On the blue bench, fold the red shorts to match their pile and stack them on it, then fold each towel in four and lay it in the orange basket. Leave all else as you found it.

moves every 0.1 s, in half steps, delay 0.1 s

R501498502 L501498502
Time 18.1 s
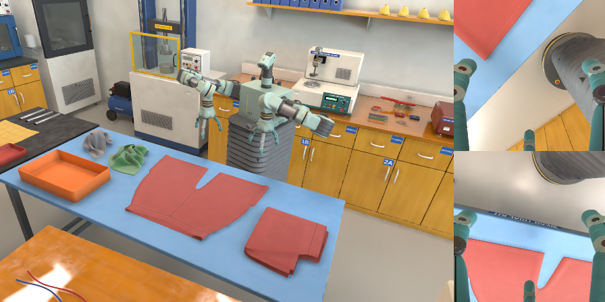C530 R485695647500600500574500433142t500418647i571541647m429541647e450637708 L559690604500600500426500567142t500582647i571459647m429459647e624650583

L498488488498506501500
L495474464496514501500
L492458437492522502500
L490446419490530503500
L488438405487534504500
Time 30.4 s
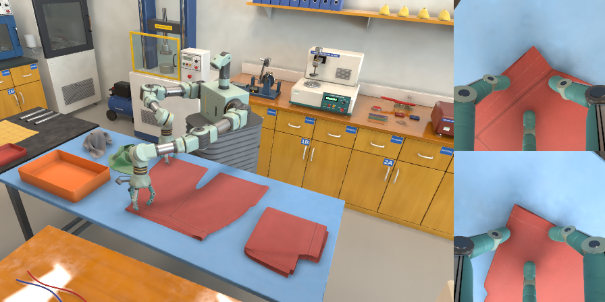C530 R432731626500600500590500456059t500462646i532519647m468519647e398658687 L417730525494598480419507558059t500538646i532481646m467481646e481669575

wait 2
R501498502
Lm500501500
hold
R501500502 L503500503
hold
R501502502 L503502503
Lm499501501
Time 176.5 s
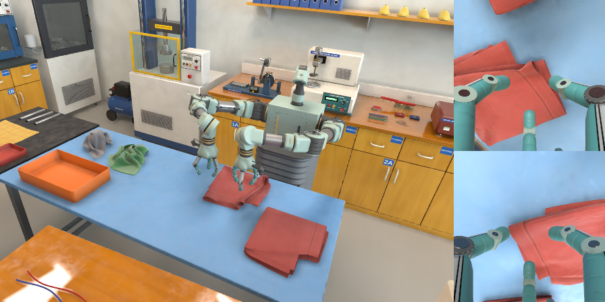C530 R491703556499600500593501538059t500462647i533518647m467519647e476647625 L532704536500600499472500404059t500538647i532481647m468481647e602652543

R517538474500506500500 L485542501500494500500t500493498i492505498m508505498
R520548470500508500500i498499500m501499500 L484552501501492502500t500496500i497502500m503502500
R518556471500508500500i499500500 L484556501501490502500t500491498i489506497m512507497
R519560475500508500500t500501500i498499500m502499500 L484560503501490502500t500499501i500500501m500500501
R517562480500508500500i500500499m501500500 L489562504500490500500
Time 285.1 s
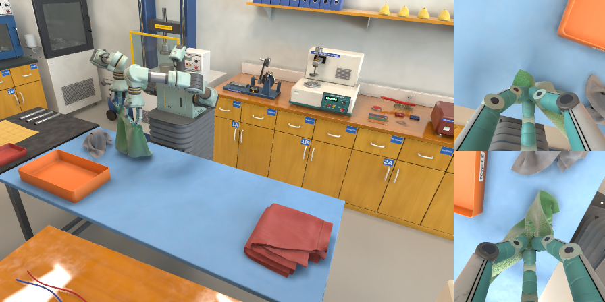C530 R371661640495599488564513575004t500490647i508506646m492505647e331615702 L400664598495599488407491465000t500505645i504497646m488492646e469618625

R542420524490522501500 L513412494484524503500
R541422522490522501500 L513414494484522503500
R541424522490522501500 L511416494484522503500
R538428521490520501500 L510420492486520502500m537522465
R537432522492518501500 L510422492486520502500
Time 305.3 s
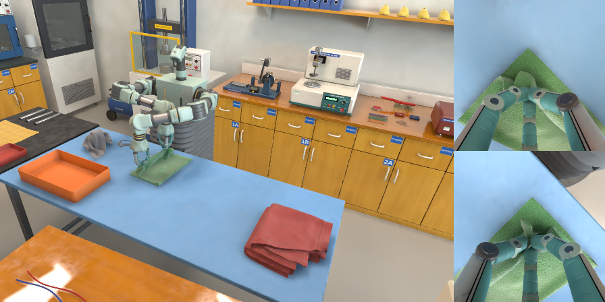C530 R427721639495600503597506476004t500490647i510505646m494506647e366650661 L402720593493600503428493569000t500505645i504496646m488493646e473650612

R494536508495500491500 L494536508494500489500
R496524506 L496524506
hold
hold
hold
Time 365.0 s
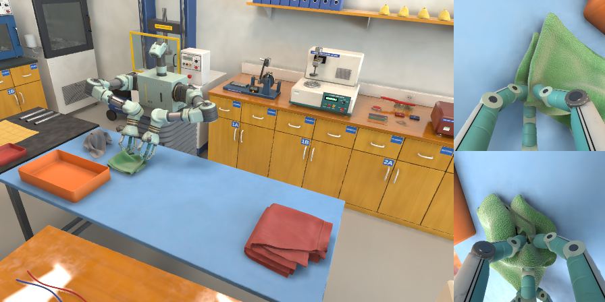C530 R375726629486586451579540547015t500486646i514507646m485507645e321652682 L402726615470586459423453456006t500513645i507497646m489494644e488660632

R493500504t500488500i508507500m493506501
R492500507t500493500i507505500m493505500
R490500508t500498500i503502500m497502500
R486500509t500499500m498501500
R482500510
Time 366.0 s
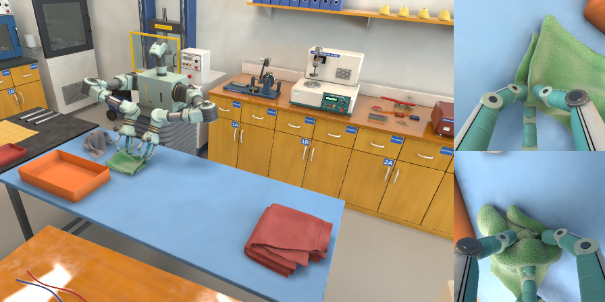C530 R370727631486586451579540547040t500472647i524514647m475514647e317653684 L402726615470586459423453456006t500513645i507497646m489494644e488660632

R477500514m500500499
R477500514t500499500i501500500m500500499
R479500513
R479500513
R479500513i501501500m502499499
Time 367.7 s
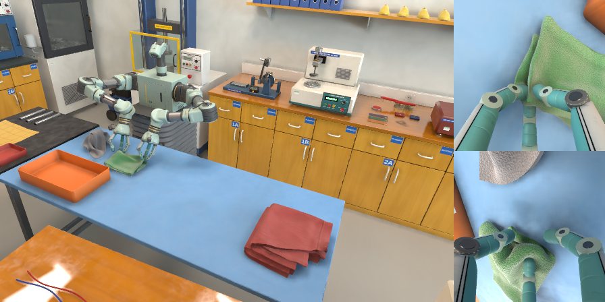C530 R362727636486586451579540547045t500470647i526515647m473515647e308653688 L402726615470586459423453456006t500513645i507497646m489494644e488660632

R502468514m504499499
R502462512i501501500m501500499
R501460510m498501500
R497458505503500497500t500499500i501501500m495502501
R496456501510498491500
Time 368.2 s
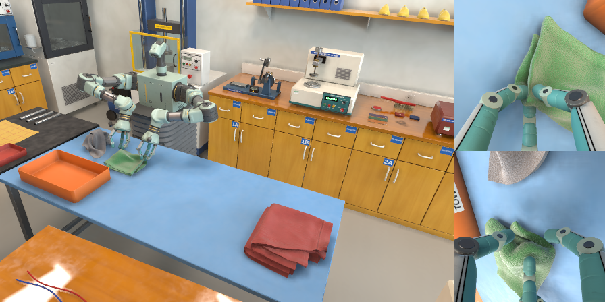C530 R362721637486586452579540547045t500469647i527516647m476514646e308648689 L402726615470586459423453456006t500513645i507497646m489494644e488660632

R492458496518498484500t500499500i501500500m496502501
R490460489522498478500t500499500i501500500
R488460483524498475500t500499500i501501500
R484462476525498475500t500499500
R482464472524498475500t500499500i501501500m499501500
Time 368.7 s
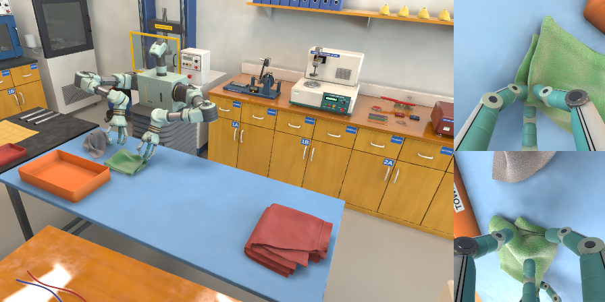C530 R361714636496593462582525552050t500467647i528517647m472516647e304646693 L402726615470586459423453456006t500513645i507497646m489494644e488660632

R481466468524498477500t500499500
R481470466520498479500t500499500i501500500m499501500
R481472466519498481500t500499500
R483478474514498485500i501500500
R489486485509498489500
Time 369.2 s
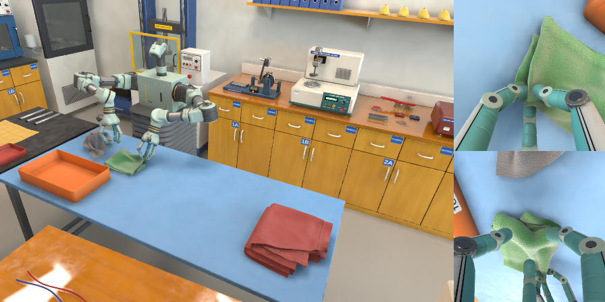C530 R358708629510597477583504555053t500466647i529517647m470517647e302648694 L402726615470586459423453456006t500513645i507497646m489494644e488660632

R494492494
hold
R499498503500500500500
hold
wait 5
Lt500474483i465519467m530517474
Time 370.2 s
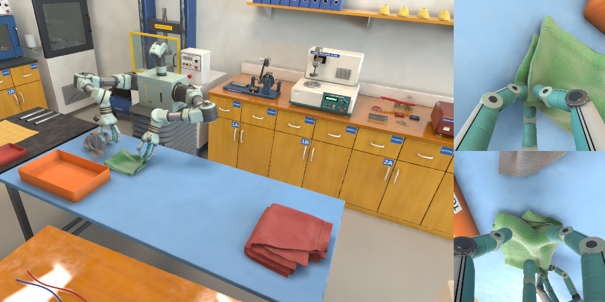C530 R357707628514597480583500556053t500466647i530517647m470517647e303648693 L402726615470586459423453456006t500513645i507497646m489494644e488660632

R499498503 Lt500476485i467518471m528516477
L501496502t500478487i470516475m526514480
Lt500488494i484508488m515508491
Lt500499500i501498498m502501500
Lt500503501i508494500m497498502
Lt500504501i508494500m496498502
Li508495501
L501498502t500507501i507496501m493497501
R499496503 Lt500505500
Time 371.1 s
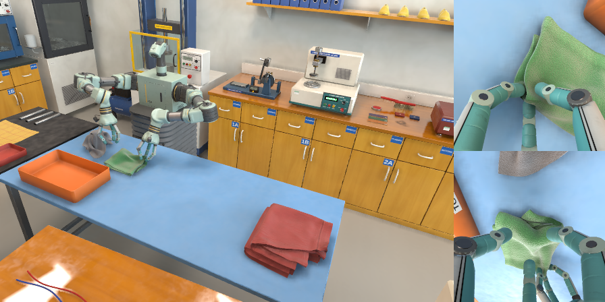C530 R357708628514597480583500556053t500466647i530517647m470517647e303648693 L402726615470586459423453456018t500518647i514491646m485491647e488660632

L503498501t500507500i506497500m493496500
L504498501
L506494500t500504500i505498500m496498499
L508488504
L513480506t500503500i503498500m498499500
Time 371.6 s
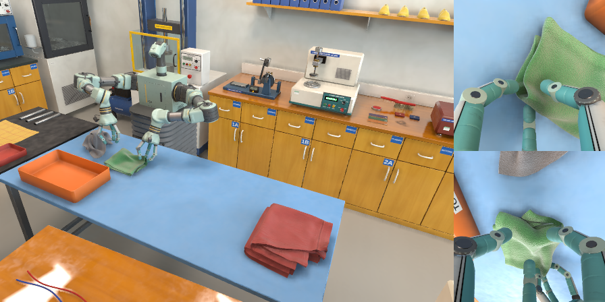C530 R357707628514597480583500556053t500466647i530517647m470517647e303648693 L403726615470586459423453456035t500526647i522487646m478487647e489660632

L516470510
L521464508t500503500i502498500m498498500
L523458505i502499500
L525458498502500499500m498499500
L525458487507498496500
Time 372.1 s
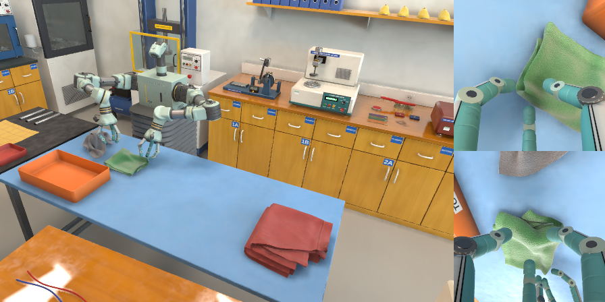C530 R357707628514597480583500556053t500466647i530517647m470517647e303648693 L406721616470586459423453457043t500530647i525485647m475485646e493658634

L527458474511498490500
L529458461515496487500
L529456448515496487500
L530456438515496487500
L528458432515496487500
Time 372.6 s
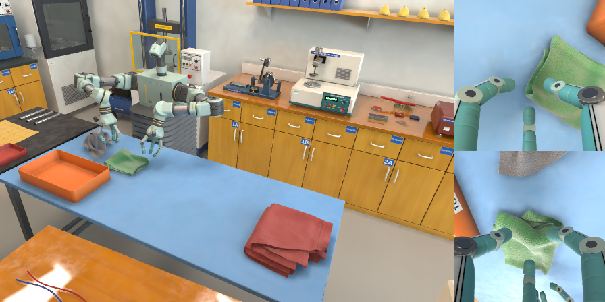C530 R357707628514597480583500556053t500466647i530517647m470517647e303648693 L412714610476590464422460452044t500530647i526485646m474485647e496654637

L523460429515496487500
L516466432515494487500
L504474436515494487500
L495482441515494489500e441474479
L485488446514494491500
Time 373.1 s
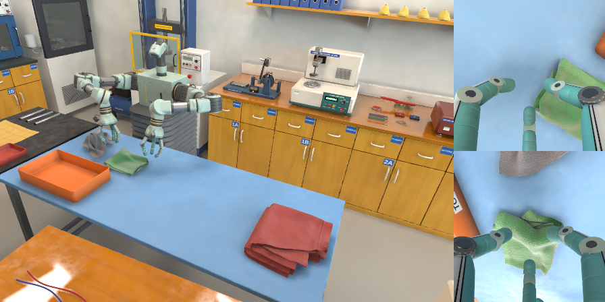C530 R357707628514597480583500556053t500466647i530517647m470517647e303648693 L417707597485595473420472446044t500530647i526485647m474485647e492649636

L478492451513492494500
L471496455513490494500
L465498457513490494500
L460498456513490494500
L454498456513490494500
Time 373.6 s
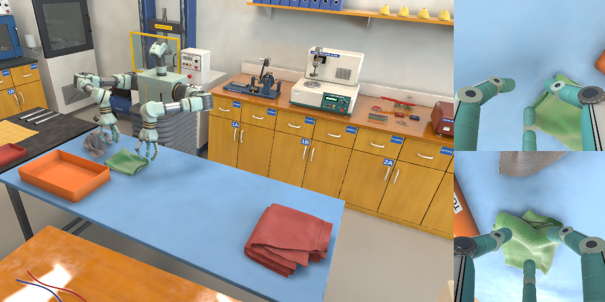C530 R357707628514597480583500556053t500466647i530517647m470517647e302648693 L413706587491598483422482440044t500530647i526485647m474485647e480646632

L450500455511490494500
L442502458511490496500
L434502459511490496500
L441502469510490497500
L458500482
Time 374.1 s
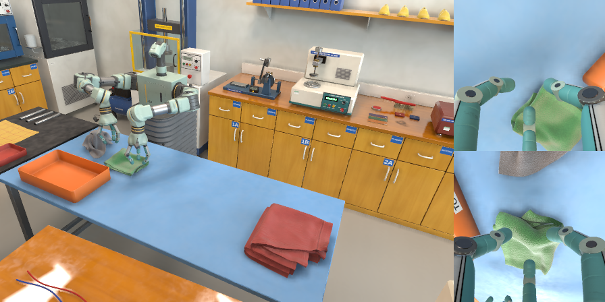C530 R357707628514597480583500556053t500466647i530517647m470517647e303648693 L403707578495599491426490434044t500530647i526485647m474485647e461646628

L479498494
hold
L499498503500500500500
hold
hold
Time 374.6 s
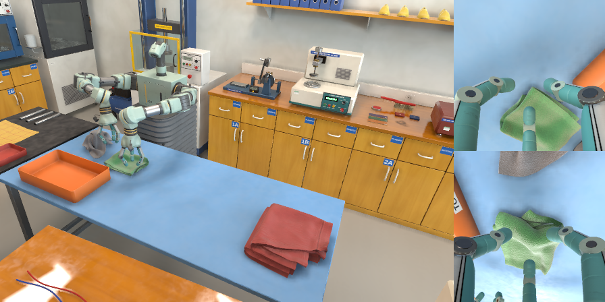C530 R357707628514597480583500556053t500466647i530517647m470517647e303648693 L398707575496600493428493431044t500530647i526485647m474485647e452647627

hold
R498498486501490504500t500501500i499500500 L495500510502498499500t500499500i499500500m501500500
R498500469502480508500i499499500m501499500 L489504518
R498502454502470512500t500505499i494496498m506496498 L483508525504496499500t500495498i495503498m505503498
R500504449502466514500t500502500i498499500m502499500 L481512525503496497500t500499500i500501500m500501500
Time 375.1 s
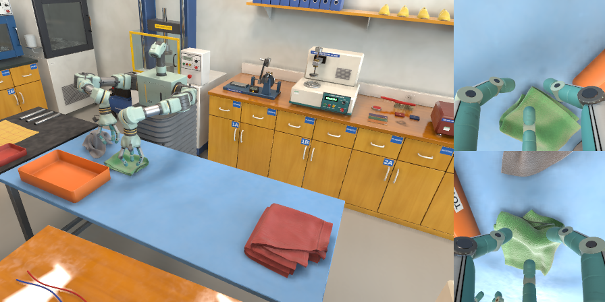C530 R356707626513597481581501559052t500466647i529517647m470517647e304648692 L397708576497600494428494431043t500529647i526485646m474485646e452647627

R501504451502464514500t500505499i493496498m507496498 L481514525503494497500t500496499i496503499m504503499
R502506453502464514500t500499500i500501500m500500501 L481516525503494497500t500500501i500500501m500500501
R501506458502464514500t500500501m499501500 L482518527504494499500t500495498i494503498m506503498
R504508461502464514500t500499501i501501501m499501501 L483518526504494499500t500501501i501499501m499499501
R505510465502466514500t500501500i501500501m499500500 L485520524i501499501m499499501
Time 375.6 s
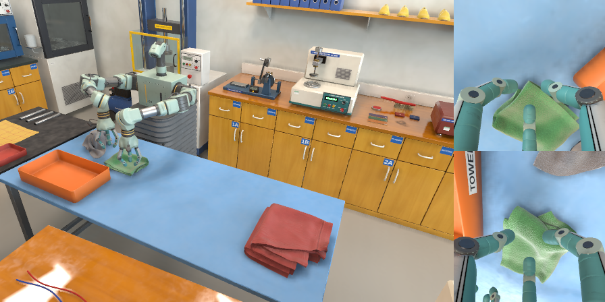C530 R356709616508599486565506576044t500469646i525515646m475515646e315647686 L394711580498600497431496428035t500526646i522487646m478488646e450648627

R507512468502466514500 L485522524504494499500t500502501
R507514470504466511500 L485524524
R510516472505466509500i499500500m501500500 L487526525i499500500
R510522473506466506500t500504499i494497498m505497498 L487528525502498499500
R513526477506468506500t500501500i499499500m501500500 L489532525502498499500
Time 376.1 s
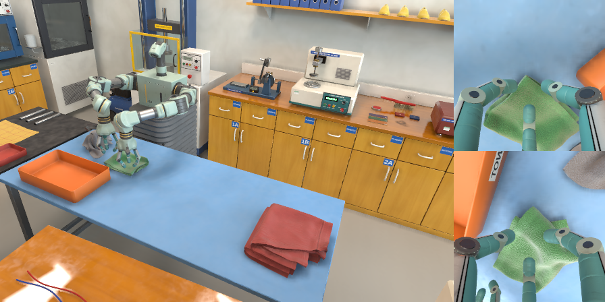C530 R357712609503599490545508589044t500470646i526515647m474515646e327649680 L391716584499600499433499426037t500526647i523487647m477487647e449650627

R511530484506468506500t500505499i494496498m506497498 L490532522
R508530487506470506500t500499501i502501501m499501501 L493532517501498497500
R504532494504478505500 L496530512
R502534499 L498528507
R501536502m498501501 L499528504
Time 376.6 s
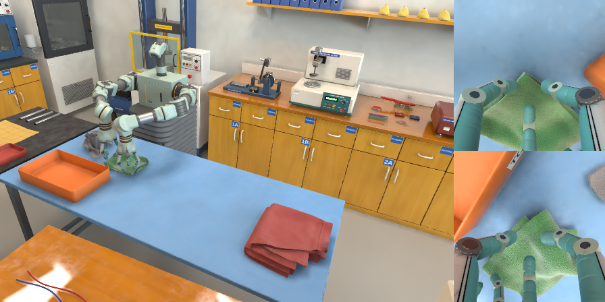C530 R360718605501600495525505597039t500472646i523513646m477514646e338654676 L389722588500600500434500425036t500526647i522487647m477487647e448654626

R499540504500498500500 L499524504
R500542506 L499522503
R500542506 L499520504
R500530506 L501514504
L499508504
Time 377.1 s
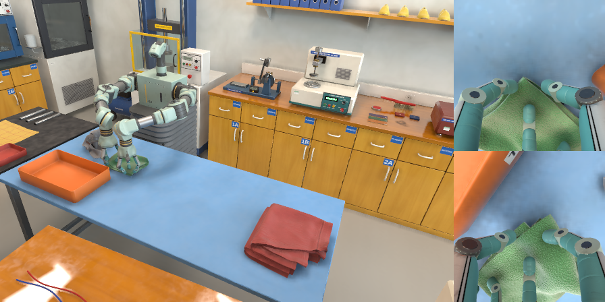C530 R360726605500600495523505597041t500471647i525514647m475514647e339659675 L389728588500600500434500425036t500526647i522487647m477487647e448657626

R499504504
hold
hold
Lm500501500
hold
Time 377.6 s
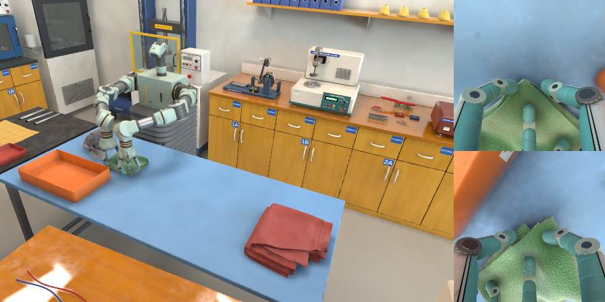C530 R360728605500600495523505597041t500471647i525514647m475514647e339661675 L389729588500600500434500425036t500526647i522487647m477487647e448658626

hold
Lm501500500
R498496507
hold
hold
R500498506
Rm500500499
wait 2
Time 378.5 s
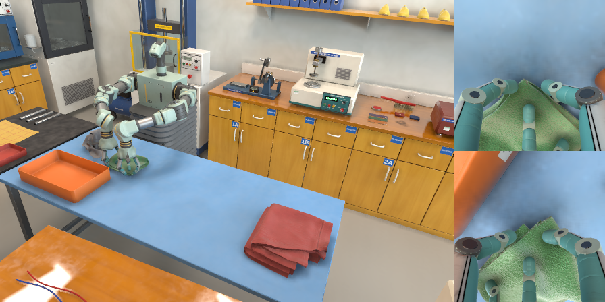C530 R360728605500600495523505597041t500471647i525514647m475514646e338661675 L389729588500600500434500425036t500526647i522487647m478487647e448658626

L501498502
R499502504 L501500502m500501500
R499504504m499500501 L501502502
R499506504 L501504502
R499506504
R499506504m500501501 L499502503
L499502504
